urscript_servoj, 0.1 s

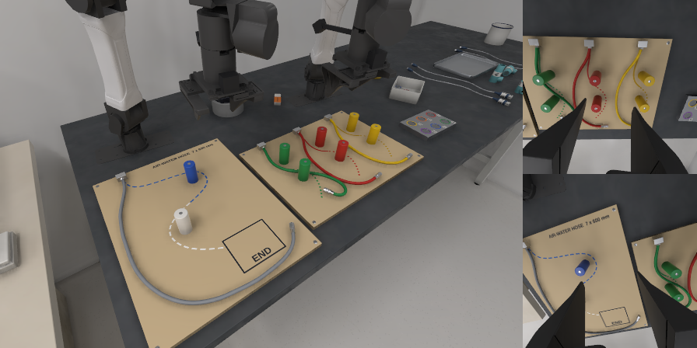R joints 36 8 87 87 90 36, 254 -126 960, -4 -3 -100, -1 100 -3, 75. L joints 26 13 81 88 91 22, 305 166 962, -2 2 -100, 7 100 2, 65. Camera 749 -281 1251, -64 35 -68, 48 88 0
servoj([0.6312, 0.1458, 1.5217, 1.5270, 1.5686, 0.6198]) # right
rq_move(0) # right
servoj([0.4491, 0.2241, 1.4143, 1.5315, 1.5820, 0.3783]) # left
rq_move(33) # left

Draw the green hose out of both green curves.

servoj([0.5158, 0.0599, 1.6107, 1.5190, 1.5686, 0.5073]) # right
servoj([0.4613, 0.3232, 1.3112, 1.5008, 1.5804, 0.2554]) # left
rq_move(58) # left
